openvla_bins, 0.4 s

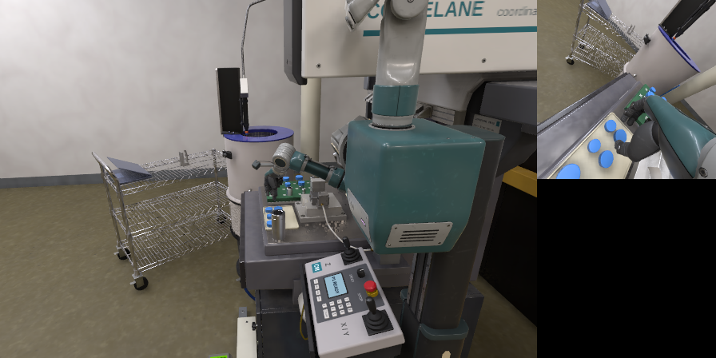R 15 65 1274, 3 93 37, -32 -34 88, 34, tips 15 22 125, 24 71 126, 6 72 125, -10 40 66, -21 39 59. Base. Camera 610, -3 -93 -36

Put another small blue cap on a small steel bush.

123 162 117 128 128 128 92 128 128 128 128 128 128 128 128 128 128 128 128 128 128 128 128 128 128
